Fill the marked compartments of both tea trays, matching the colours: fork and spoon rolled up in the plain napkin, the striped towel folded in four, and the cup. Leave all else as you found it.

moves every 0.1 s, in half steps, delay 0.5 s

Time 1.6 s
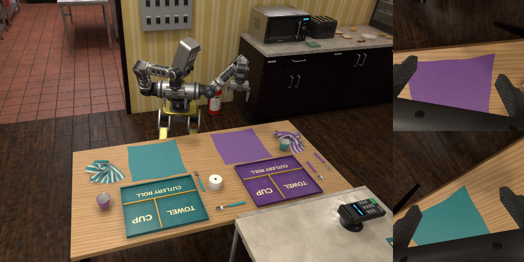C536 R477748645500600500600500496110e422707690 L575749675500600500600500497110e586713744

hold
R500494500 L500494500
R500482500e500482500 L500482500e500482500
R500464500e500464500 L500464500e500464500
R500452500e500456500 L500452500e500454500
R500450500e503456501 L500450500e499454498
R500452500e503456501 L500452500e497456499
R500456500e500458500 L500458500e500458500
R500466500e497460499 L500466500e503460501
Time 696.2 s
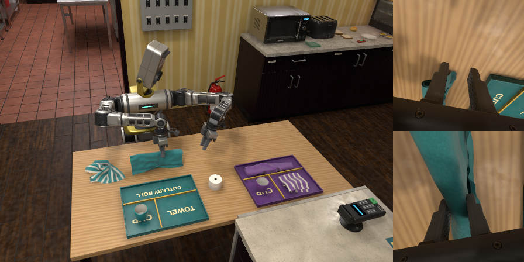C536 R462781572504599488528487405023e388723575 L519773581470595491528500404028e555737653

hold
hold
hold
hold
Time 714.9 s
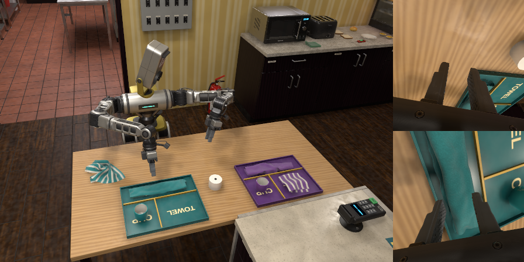C536 R455775528510594467527466410038e383725574 L526765588477593471535480408028e559738669

hold
hold
hold
hold
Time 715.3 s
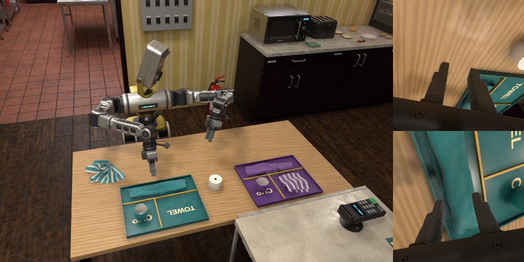C536 R455775528510594467527465410038e383725574 L526765588477593471535480408028e559738669

hold
hold
hold
hold
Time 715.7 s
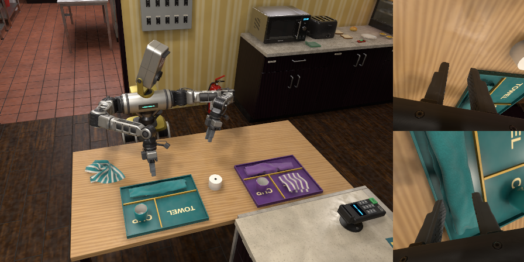C536 R455775528510594467527465410038e383725574 L526765588477593471535480408028e559738669

hold
hold
hold
hold
hold
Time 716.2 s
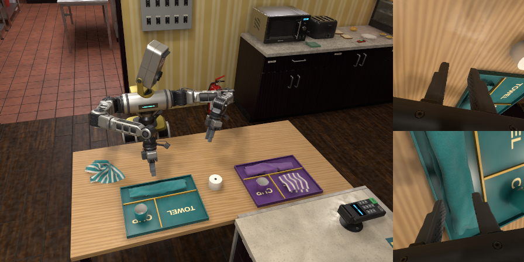C536 R455775528510594467527465410038e383725574 L526765588477593471535480408028e559738669

hold
hold
hold
hold
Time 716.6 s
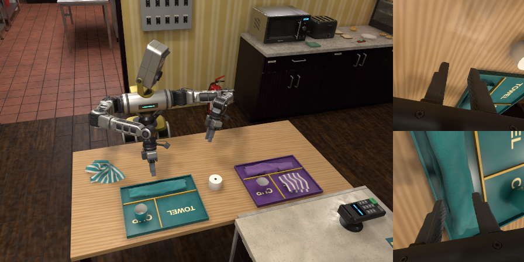C536 R455775528510594467527465410038e383725574 L526765588477593471535480408028e559738669

hold
hold
hold
R487498505503500501500
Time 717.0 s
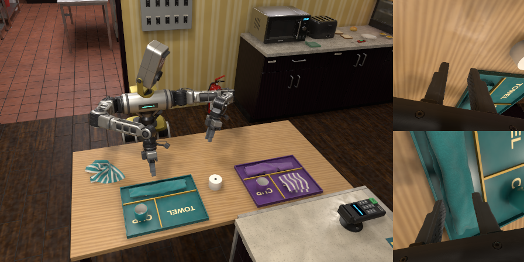C536 R455775528510594467527465410038e383725574 L526765588477593471535480408028e559738669

R471498514505500502500
R450496526508500502500
R432496538509500504500
R422494544511500503500
